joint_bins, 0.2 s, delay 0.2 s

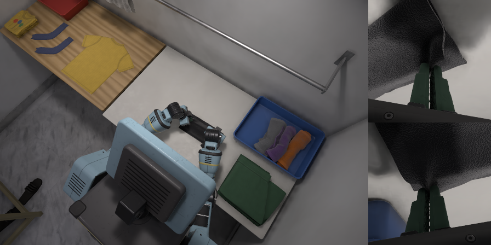R joints 58 -13 -25 74 -5 -90 26, 605 -17 53, 41 2 -91, -4 100 1, 4. L joints 55 17 -26 90 34 -89 -16, 584 171 49, 32 -23 -92, 69 73 6, 4. Torso joints 448. Base. Camera 218 -130 1267, 25 25 -94, 61 -79 -5

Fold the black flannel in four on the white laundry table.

134 127 130 115 130 130 127 9 132 126 127 118 129 128 126 9 128 128 128 128
